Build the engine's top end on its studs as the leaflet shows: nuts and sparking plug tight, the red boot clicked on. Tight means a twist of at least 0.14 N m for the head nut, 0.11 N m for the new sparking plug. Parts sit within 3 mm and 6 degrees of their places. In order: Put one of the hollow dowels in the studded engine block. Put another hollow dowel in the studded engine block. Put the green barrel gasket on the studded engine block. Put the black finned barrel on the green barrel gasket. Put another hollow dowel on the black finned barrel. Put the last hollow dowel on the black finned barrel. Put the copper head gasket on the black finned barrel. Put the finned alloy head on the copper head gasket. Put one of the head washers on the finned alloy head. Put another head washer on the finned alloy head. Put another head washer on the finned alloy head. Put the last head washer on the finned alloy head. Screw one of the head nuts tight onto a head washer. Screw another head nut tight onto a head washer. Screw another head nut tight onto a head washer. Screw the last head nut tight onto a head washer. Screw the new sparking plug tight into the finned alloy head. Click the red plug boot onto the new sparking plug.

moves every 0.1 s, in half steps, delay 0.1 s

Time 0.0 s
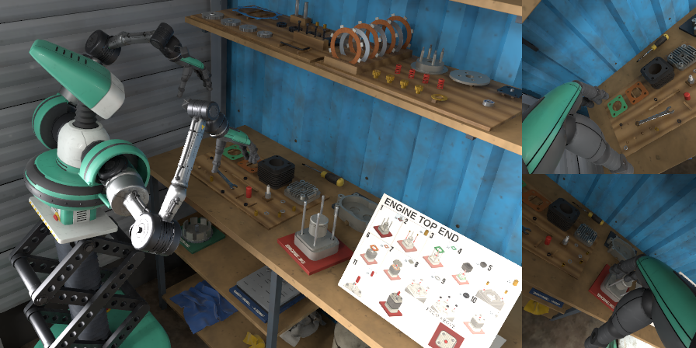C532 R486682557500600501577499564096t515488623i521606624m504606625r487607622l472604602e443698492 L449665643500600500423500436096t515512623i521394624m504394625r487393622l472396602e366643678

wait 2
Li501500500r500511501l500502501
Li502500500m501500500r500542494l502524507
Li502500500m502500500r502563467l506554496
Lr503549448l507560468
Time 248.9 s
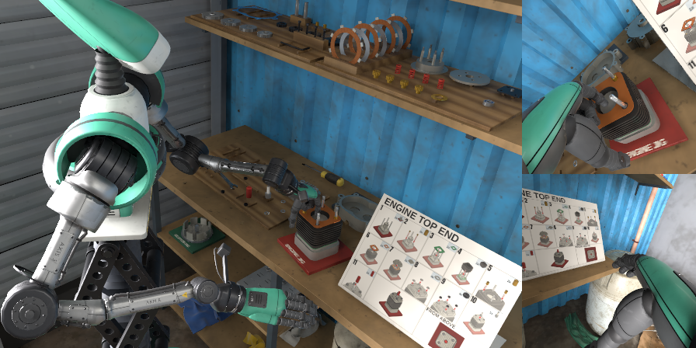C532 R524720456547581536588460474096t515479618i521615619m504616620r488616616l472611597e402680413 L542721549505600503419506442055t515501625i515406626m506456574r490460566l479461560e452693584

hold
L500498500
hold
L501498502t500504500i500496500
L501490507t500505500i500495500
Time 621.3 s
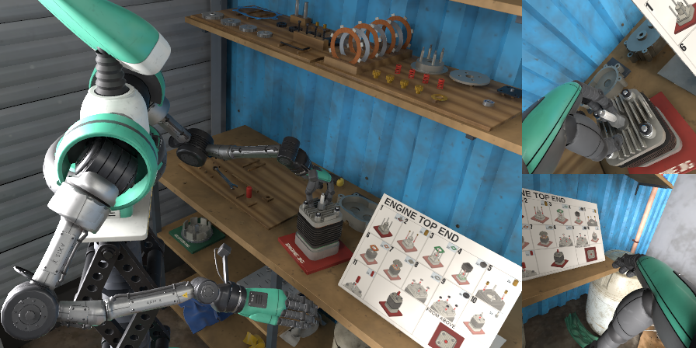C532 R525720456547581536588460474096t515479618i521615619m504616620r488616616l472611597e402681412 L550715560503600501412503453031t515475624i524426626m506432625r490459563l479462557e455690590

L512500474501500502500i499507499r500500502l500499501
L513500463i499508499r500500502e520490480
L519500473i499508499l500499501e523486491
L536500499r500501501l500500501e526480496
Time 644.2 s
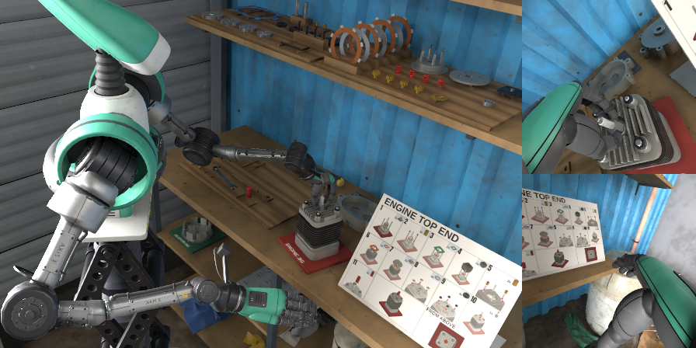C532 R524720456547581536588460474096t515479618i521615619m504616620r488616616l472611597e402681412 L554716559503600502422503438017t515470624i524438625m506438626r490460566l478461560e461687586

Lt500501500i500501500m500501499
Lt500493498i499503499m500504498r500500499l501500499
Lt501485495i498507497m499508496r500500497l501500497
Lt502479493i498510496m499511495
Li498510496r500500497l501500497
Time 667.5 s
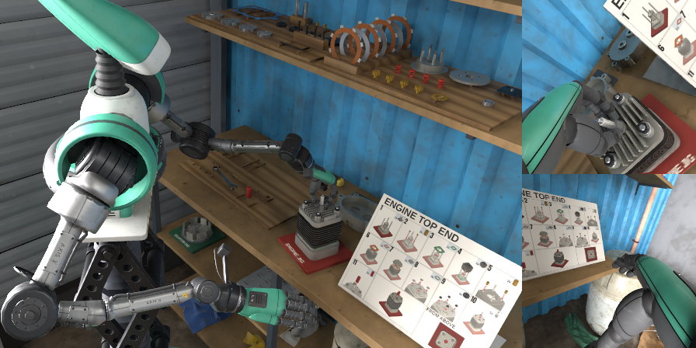C532 R524720456547581536588460474096t515479618i521615619m504616620r488616616l472611597e402681412 L554715559502600500403502475011t518466624i524440625m505439624r490457556l478458551e457687596

Lt498478491
hold
L498500501500508500500
L498500501500520500500t497478492e498492520
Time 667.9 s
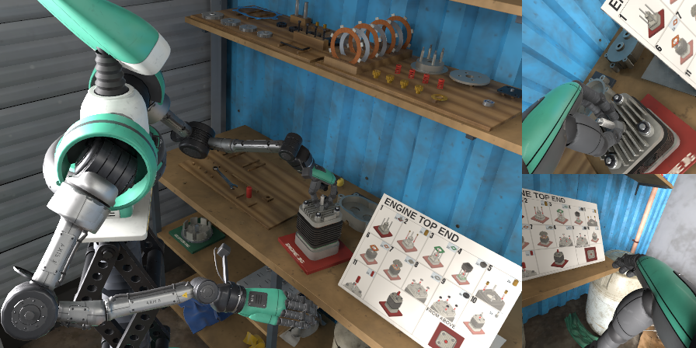C532 R524720456547581536588460474096t515479618i521615619m504616620r488616616l472611597e402681412 L554715559502600500402502479011t518466624i523440625m505439624r490457556l478458551e456686596

L500500500500528500500
L498500501500532500500
L500500503498532501500t496479491
L500500503498532501500
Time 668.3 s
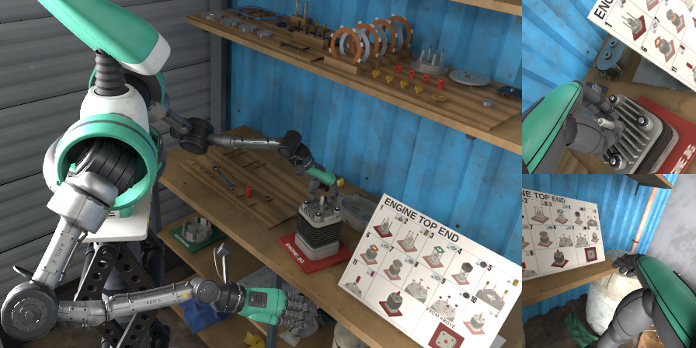C532 R524720456547581536588460474096t515479618i521615619m504616620r488616616l472611597e402681412 L554715559502600500400502497010t519465624i523440625m505439624r490457556l478458551e456685600

L501500502500526500500t493479491
L500500500500514500500
hold
Lt491479491
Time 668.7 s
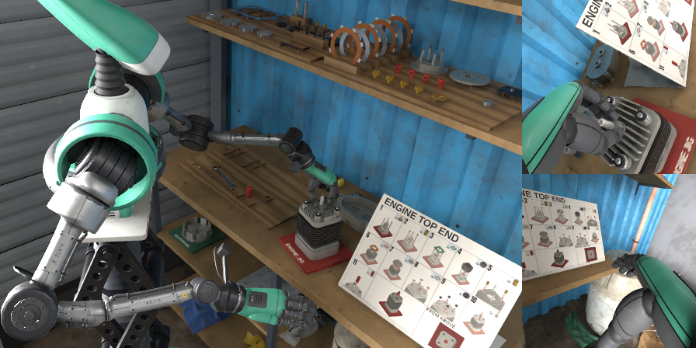C532 R524720456547581536588460474096t515479618i521615619m504616620r488616616l472611597e402681412 L554715559502600500401502511010t520465624i523440625m505440624r490457556l478458551e455684603

hold
Lt495489496i499506498m501504498
L500500503t501500500i500500501m500501500
Lt500501500i500499500m500499500
Lt499501500i500499500m500498500
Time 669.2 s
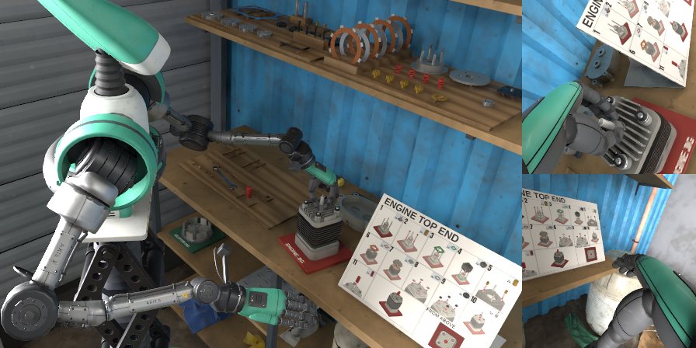C532 R524720456547581536588460474096t515479618i521615619m504616620r488616616l472611597e402681412 L554715559502600499401502511013t521466624i523439626m505439624r490457556l478458551e455684603

Lt499502500i500498499m500498500
Lt499502500i500497500m500497500
L500500500t497508500i500492499m500493500r500501504l500501503
Lt496508500i500494500m501494501
Lt496505500m501497501r500502507l501502506
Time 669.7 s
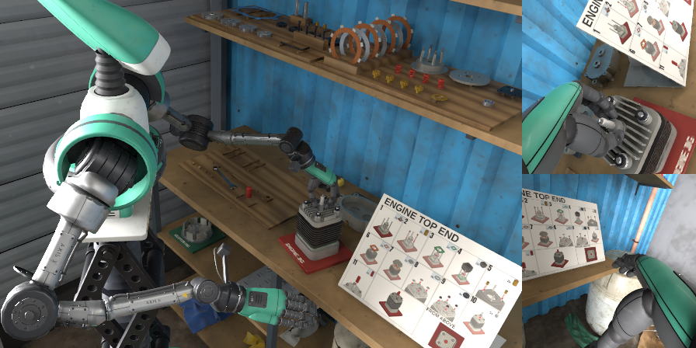C532 R524720456547581536588460474096t515479618i521615619m504616620r488616616l472611597e402681412 L554715559502600499401502511021t520470624i523435625m505434624r490458557l478459552e455684603

Lm501499501
Lr500500503l500500503
Lr500500502l500500502
Lr500500502
hold
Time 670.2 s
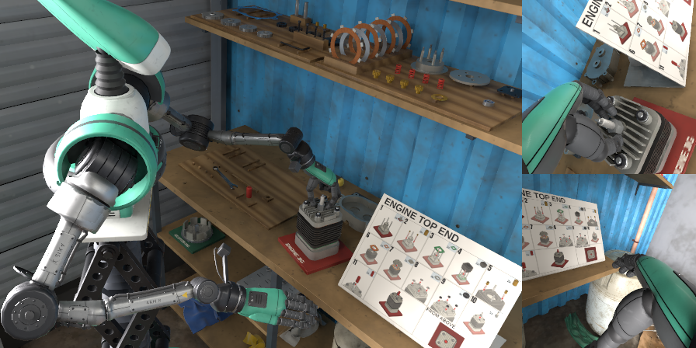C532 R524720456547581536588460474096t515479618i521615619m504616620r488616616l472611597e402681412 L554715559502600499401502511030t516476624i524431626m506431625r490459564l478461558e455684603

Lt499500500r500500501l501500501
L500486500t499502500i500498500m500498500
L500464500
L500446500
L500440500
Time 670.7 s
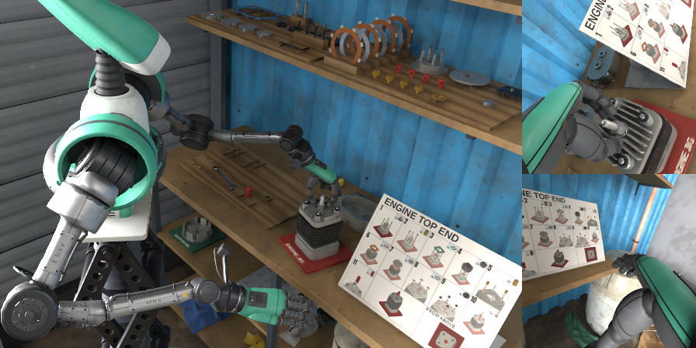C532 R524720456547581536588460474096t515479618i521615619m504616620r488616616l472611597e402681412 L554711559502600499401502511033t515477624i524429626m506429625r490459566l479461559e457682603

L497448505
L490468513
L476482528500498500500
L461486549500496500500
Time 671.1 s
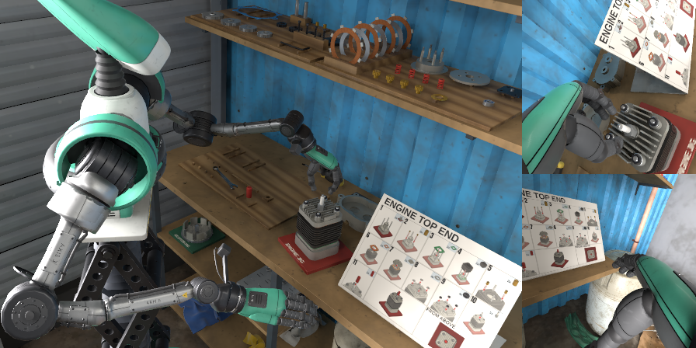C532 R524720456547581536588460474096t515479618i521615619m504616620r488616616l472611597e402681412 L552702561502600499401502511034t515477624i524429626m506429625r490459566l479461559e456681606

L445492571500496500500
L432508587500494500500
L426524595500494500500
L423538597500494503500
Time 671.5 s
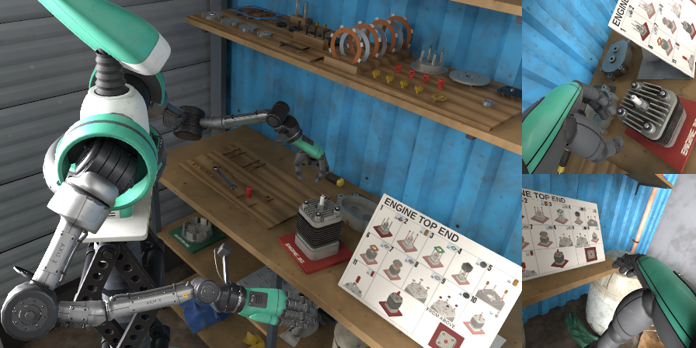C532 R525720456547581536588460474096t515479618i521615619m504616620r488616616l472611597e402681412 L542701574503600500400503508034t515477624i524429626m506429625r490459566l479461559e446681615

L423548597500494503500
L424550599500494500500
L424552599500494500500
L423552597500494500500
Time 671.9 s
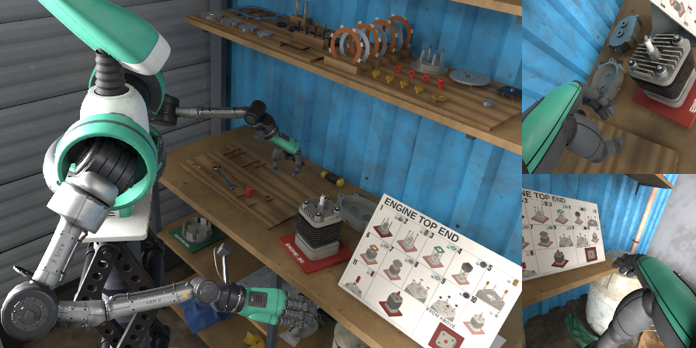C532 R524720456547581536588460474096t515479618i521615619m504616620r488616616l472611597e402681412 L524711597503600500400503503034t515477624i524429626m506429625r490459566l479461559e417672631

L424554593500494500500
L427558591501494502500
L432568584
L437578577501496502500
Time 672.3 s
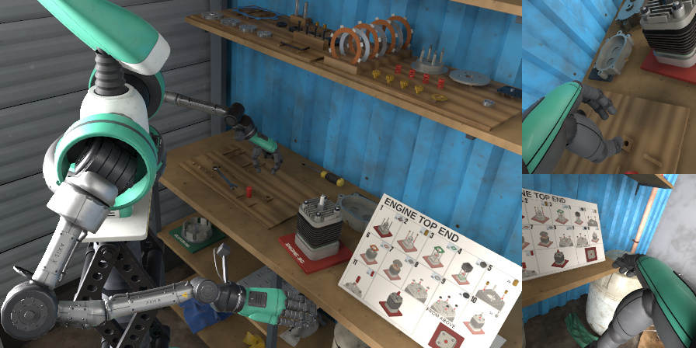C532 R524720456547581536588460474096t515479618i521615619m504616620r488616616l472611597e402681412 L511721615504600500400504499034t515477624i524429626m506429625r490459566l479461559e403661636

L448580565500496500500
L461574549500496500500
L473558530
L486540517501498502500
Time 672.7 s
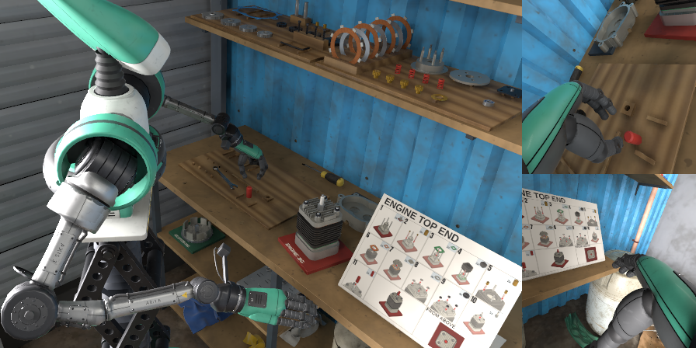C532 R524720456547581536588460474096t515479618i521615619m504616620r488616616l472611597e402681412 L499739629504600500400504496034t515477624i524429626m506429625r490459566l479461559e395661635

L495520507
L498508501
hold
hold
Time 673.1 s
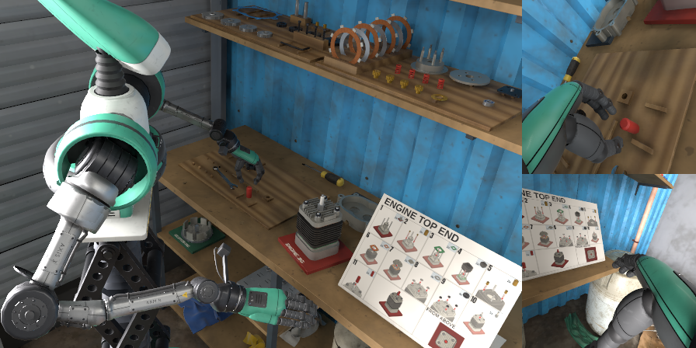C532 R524720456547581536588460474096t515479618i521615619m504616620r488616616l472611597e402681412 L498743631503600500400503495034t515477624i524429626m506429625r490459566l479461559e395662634

hold
L502506493
L504516489
L504526486
L504532486
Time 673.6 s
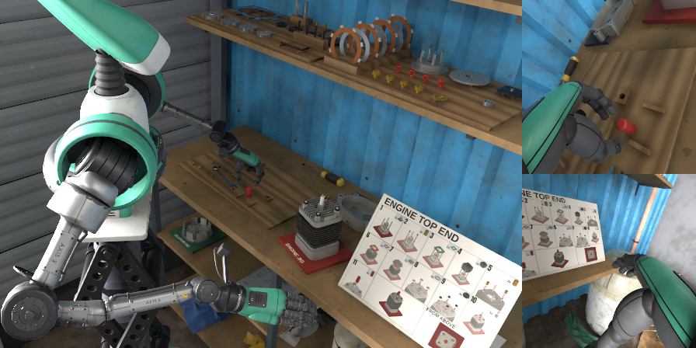C532 R524720456547581536588460474096t515479618i521615619m504616620r488616616l472611597e402681412 L498745630503600500400503495034t515477624i524429626m506429625r490459566l479461559e395664633

L502528490
L502520496
L500510500
hold
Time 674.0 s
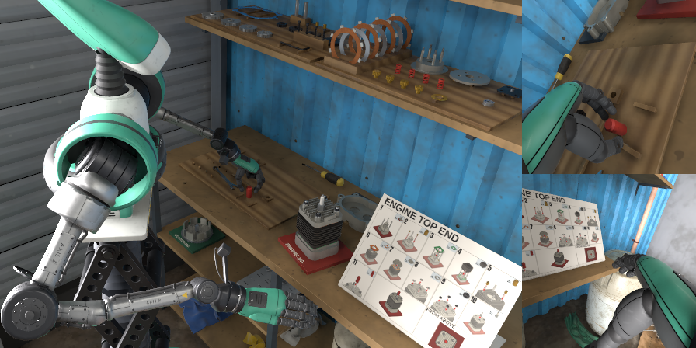C532 R524720456547581536588460474096t515479618i521615619m504616620r488616616l472611597e402681412 L499750628503600500400503495034t515477624i524429626m506429625r490459566l479461559e396668631

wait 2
Lt500497500i500503500m500503500
Lt500495500i500506500m500505500
Lm500505500
Lt500496500i500506500m500506500
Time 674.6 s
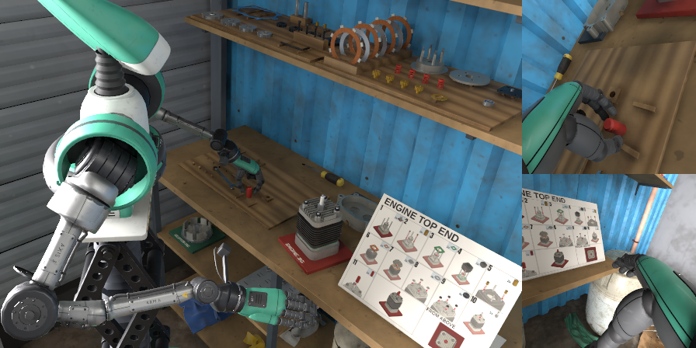C532 R524720456547581536588460474096t515479618i521615619m504616620r488616616l472611597e402681412 L499751628503600500400503495028t515475624i524432626m506431626r490459566l479461559e396669631

Lt500497500i500506500m500506500
Lt500497500i500506500m500506500
Lt500496501i500506500m500506500
Lt500496500i500506500m500506500
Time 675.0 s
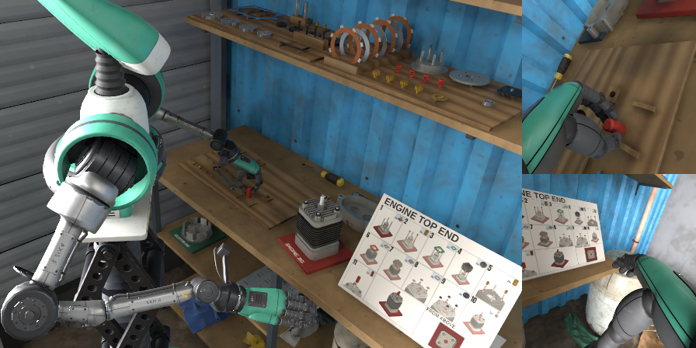C532 R524720456547581536588460474096t515479618i521615619m504616620r488616616l472611597e402681412 L499751628503600500400503495017t515471624i524439626m506439626r490459566l479461559e396669631

Lt500499499i500502499m500501499
Lt501489496i499505498m500505497r500500499l500500499
Lt502479493i498508496m499509495r500500497l500500497
Lt503474490i498512495m499512494
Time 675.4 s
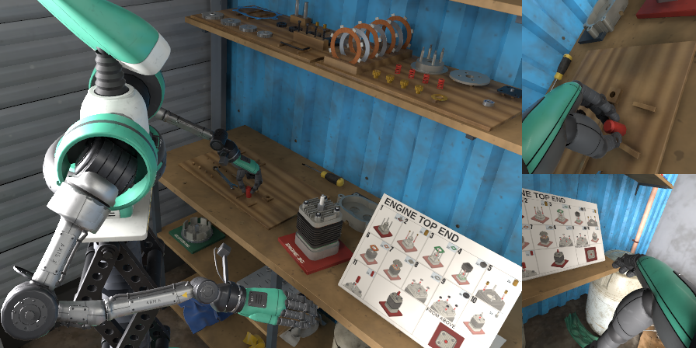C532 R524720456547581536588460474096t515479618i521615619m504616620r488616616l472611597e402681412 L499751628503600500400503495013t515470624i524442625m507441625r490459565l479461559e396669631

Lt502476491r500500497l501499497
Lr500500497
Lm499512494l501499498
Lr500499497l500500498
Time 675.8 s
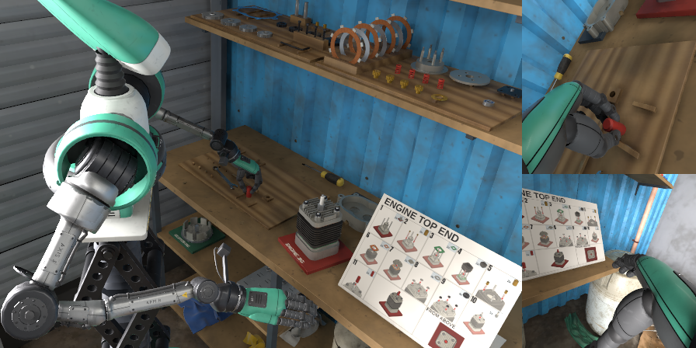C532 R524720456547581536588460474096t515479618i521615619m504616620r488616616l472611597e402681412 L499751628503600500400503495010t515467624i525443625m506442625r490459561l479460555e396669631

hold
L500498500r500499497l500500498
L500488500
L502478499
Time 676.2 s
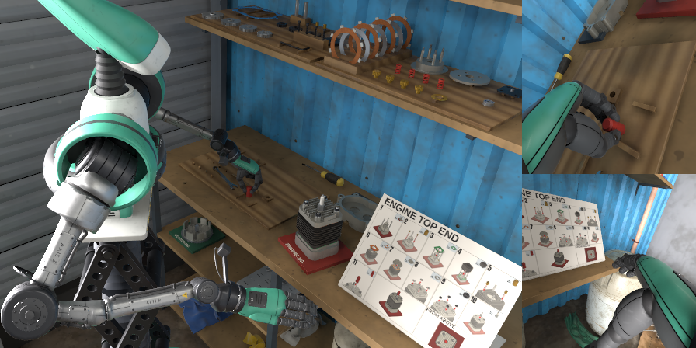C532 R524720456547581536588460474096t515479618i521615619m504616620r488616616l472611597e402681412 L499751628503600500400503495009t515467623i525443625m505442625r490459558l479460553e396668631

L505474496i497512496r500499498l500499499
L506474492500498500500
L516464479500496500500
L530452464500494500500
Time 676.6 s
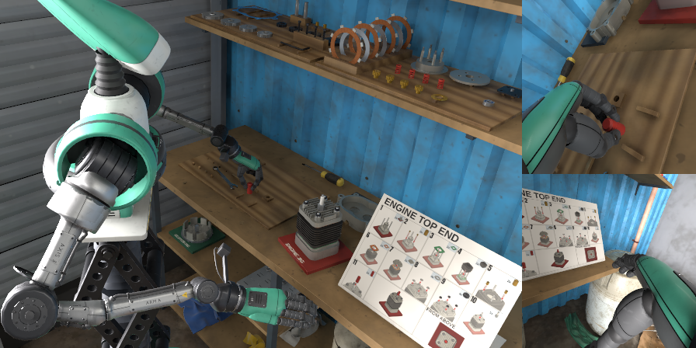C532 R524720456547581536588460474096t515479618i521615619m504616620r488616616l472611597e402681412 L499746627503600500400503495009t515467623i525444625m505442625r490458556l478459552e396667632

L546438446500490500500
L557428431500486500500
L563424423500484500500
L566424420500484500500
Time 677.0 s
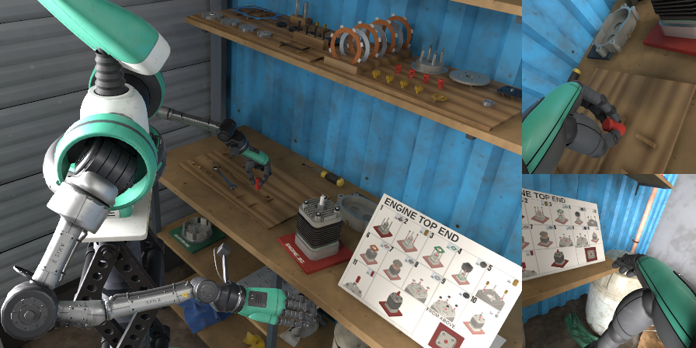C532 R524720456547581536588460474096t515479618i521615619m504616620r488616616l472611597e402681412 L508734616503600500401503488009t515467623i525444625m505442625r490458556l478459551e400673629

L568424419500484500500
L569426418500484500500
L569430415500484500500
L571434414500484500500
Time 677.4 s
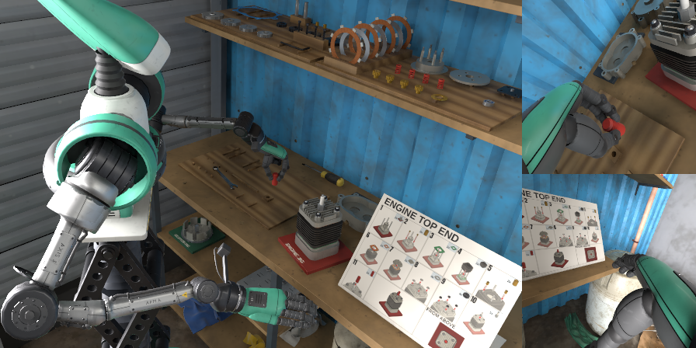C532 R524720456547581536588460474096t515479618i521615619m504616620r488616616l472611597e402681412 L522718599503600501403503476009t515467623i525444625m505442625r490458556l478459551e417683623

L572438412500484500500
L574440411502482499500
L571442411502482499500i496512495r500499500l500499499
L568446413500484500500
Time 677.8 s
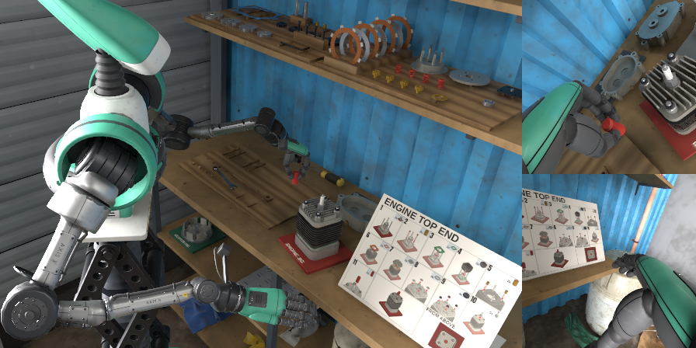C532 R524720456547581536588460474096t515479618i521615619m504616620r488616616l472611597e402681412 L537705581503600501407503464009t515467623i525444625m505442625r490458556l478459551e442688609

L560454425500486500500
L550464439500488497500
L533478459500492497500
L519490476
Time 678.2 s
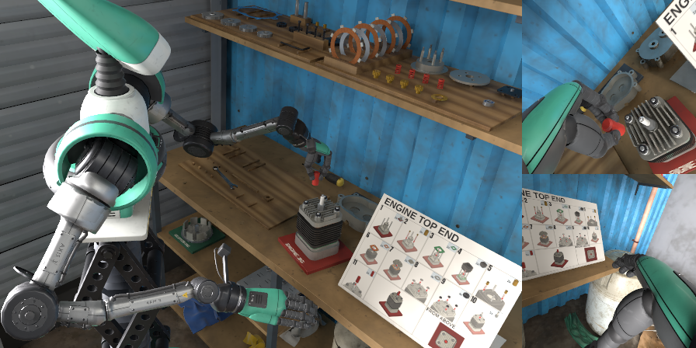C532 R525720456547581536588460474096t515479618i521615619m504616620r488616616l472611597e402681412 L550695565502600502411503454010t515467623i523443625m505442625r490457556l478458551e461684594

L508496491
hold
hold
hold
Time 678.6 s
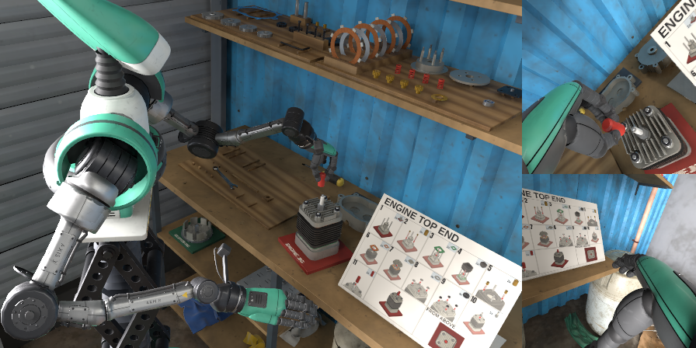C532 R524720456547581536588460474096t515479618i521615619m504616620r488616616l472611597e402681412 L552694562503600502412503453010t515467623i523443625m505442625r490457556l478458551e464683591

L502506496500498500500
L505512493
L508518488
L508522488t501478492e502498496
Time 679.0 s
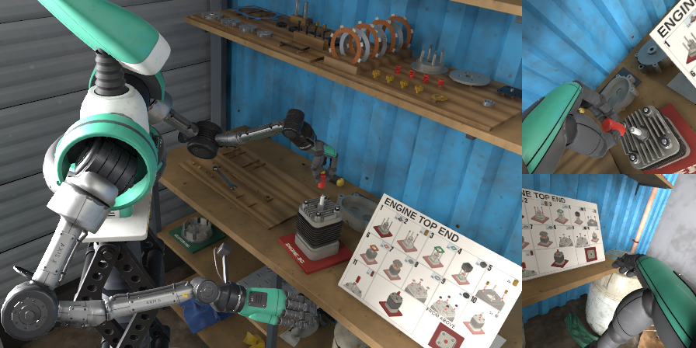C532 R524720456547581536588460474096t515479618i521615619m504616620r488616616l472611597e402681412 L553695561503600502412503452010t515467623i523443625m505442625r490457556l478458551e464683590

L505522490502500499500
L502514496
L500508497
hold
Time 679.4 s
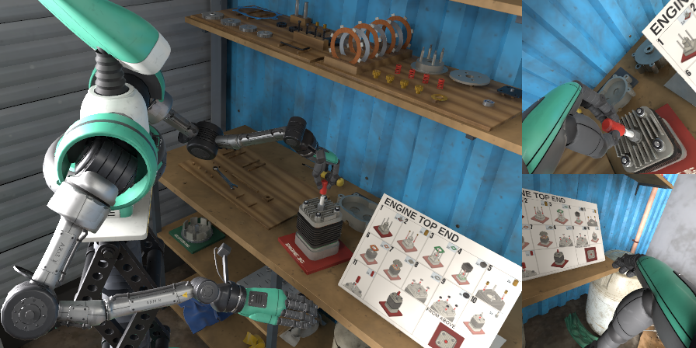C532 R524720456547581536588460474096t515479618i521615619m504616620r488616616l472611597e402681413 L554699559503600502412504452010t514467624i523443625m505442625r490457556l478458551e463683589

L500500500
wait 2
L500504503
L500510503
L498512501
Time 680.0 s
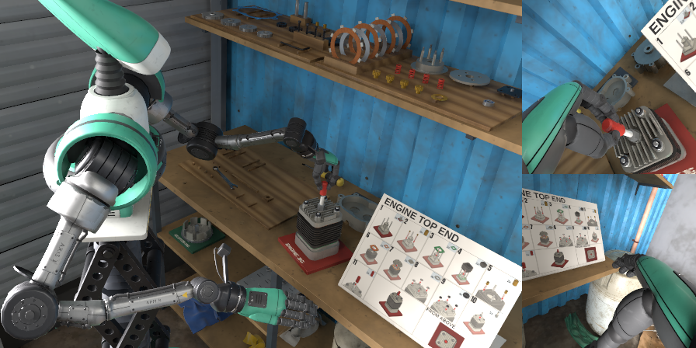C532 R524720456547581536588460474096t515479618i521615619m504616620r488616616l472611597e402681413 L554700559503600502412504452010t514467624i523443625m505442625r490457556l478458551e463684589

L500512500
L500512500
L500510500
L498506501
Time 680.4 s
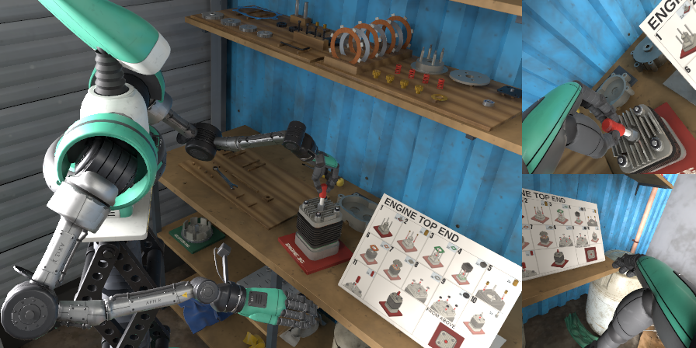C532 R524720456547581536588460474096t515479618i521615619m504616620r488616616l472611597e402681413 L554702559503600502412504453010t514467624i523444625m505442625r490457556l478458551e462684589

hold
hold
L500510500
L500518500
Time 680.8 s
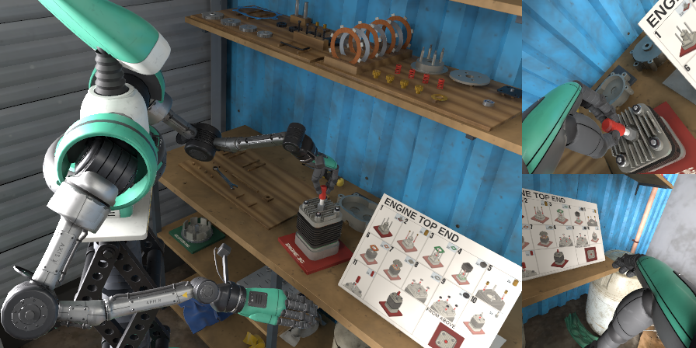C532 R524720456547581536588460474096t515479618i521615619m504616620r488616616l472611597e402681413 L554703559503600502412504452010t514467624i523444625m505442625r490457556l478458551e462685590

L500514500
hold
hold
hold
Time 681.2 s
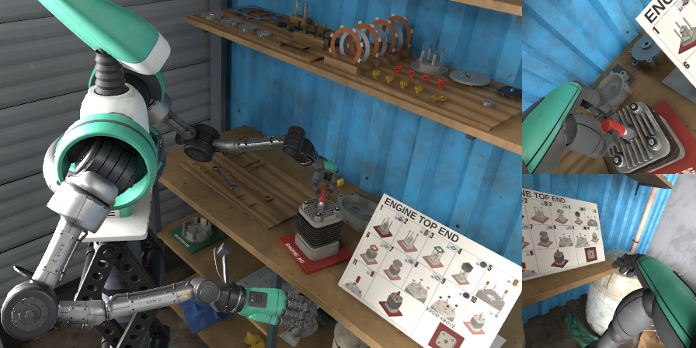C532 R524720456547581536588460474096t515479618i521615619m504616620r488616616l472611597e402681413 L554706559503600502412504452010t514467624i523444625m505442625r490457556l478458551e461685589

L500504500
L500510500
L500512500
L500512500
L498514501
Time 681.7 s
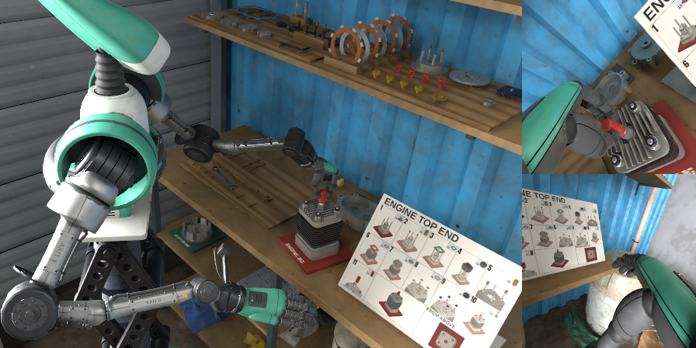C532 R524720456547581536588460474096t515479618i521615619m504616620r488616616l472611597e402681413 L554707559504600502412504452009t514467624i523444625m505442625r490457556l478458551e461686589

L498518501
L498522501
L498526501
L501500502500500500500
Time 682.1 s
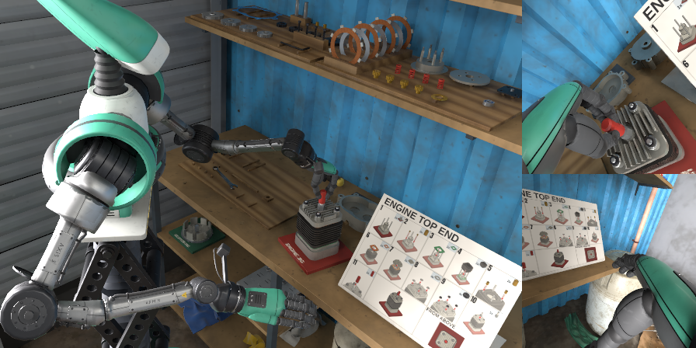C532 R524720456547581536588460474096t515479618i521615619m504616620r488616616l472611597e402681413 L554708559505600502412505452009t514467623i523444625m505442625r490457556l478458551e460686589

L501500502500500503500t504477491i498511495
hold
hold
hold
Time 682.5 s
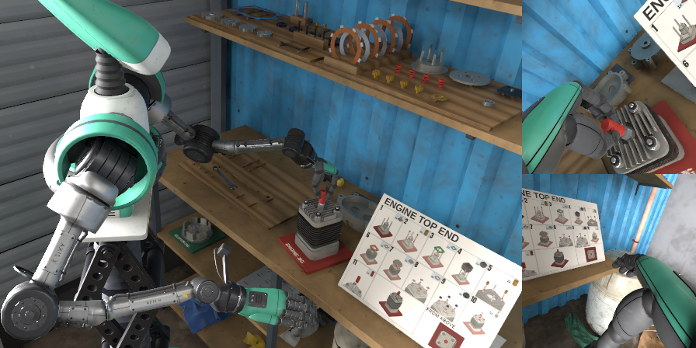C532 R524720456547581536588460474096t515479618i521615619m504616620r488616616l472611597e402681413 L554707559504600502412504452009t514467623i523444625m505442625r490457556l478458551e461686589

hold
hold
L498500501501500502500
L498498501
L500496500
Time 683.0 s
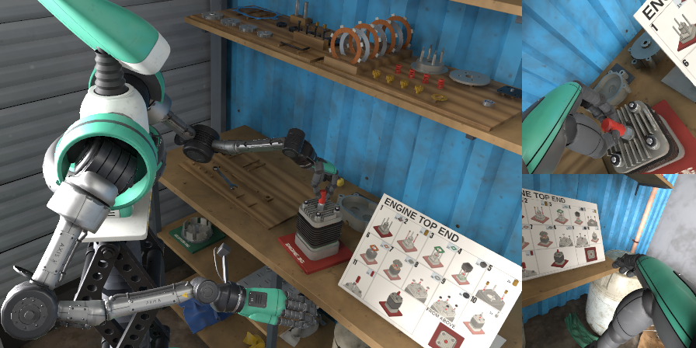C532 R524720456547581536588460474096t515479618i521615619m504616620r488616616l472611597e402681413 L554707559503600503412504453009t515467623i523443625m505442625r490457556l478458551e461686589

L500494500
L498492501
L498490501
L500500500
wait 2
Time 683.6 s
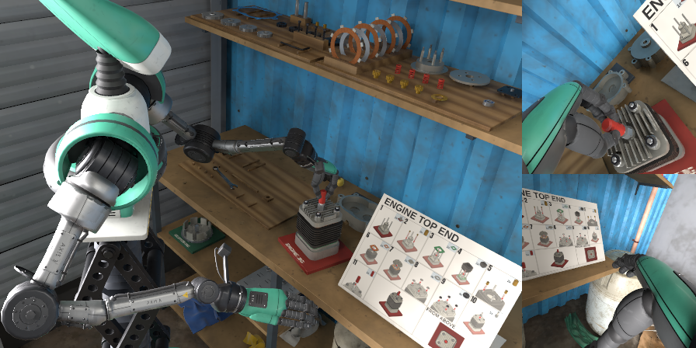C532 R525720456547581536588460474096t515479618i521615619m504616620r488616616l472611597e402681412 L554707559503600503412504453009t515467623i523444625m505442625r490457556l478458551e461686589

hold
hold
L498498501
hold
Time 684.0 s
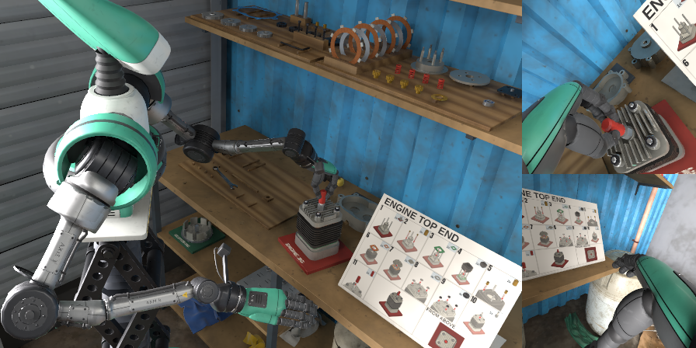C532 R525720456547581536588460474096t515479618i521615619m504616620r488616616l472611597e402681413 L554707559503600503412504453009t515467623i523444625m505442625r490457556l478458551e461686589

Lt502477491i498511496
L498500501t501483494i499508497m500509496
Lt500494499i499503499m500503499
Lt500501500i499499500m500499500
Lt500501500i499499500m500499500
Lt500502500i500498500m500498500
Lt500502500i500498500m500498500
Lt500505500i500493500m500494500r500501501l500501501
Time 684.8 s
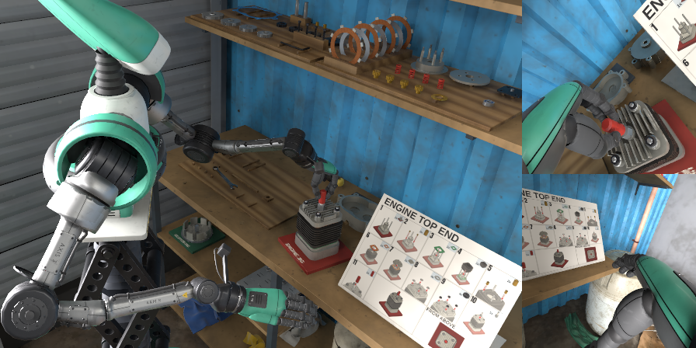C532 R524720456547581536588460474096t515479618i521615619m504616620r488616616l472611597e402681413 L554707559503600503412504453015t514470624i524441625m505439625r490457556l478458551e461686589

Lt500510500i500486500m501489500r500500503l501503503
Lt501507500r500502506l501503504
Li500494500r500501503l501501505
Lr500503504l500500503
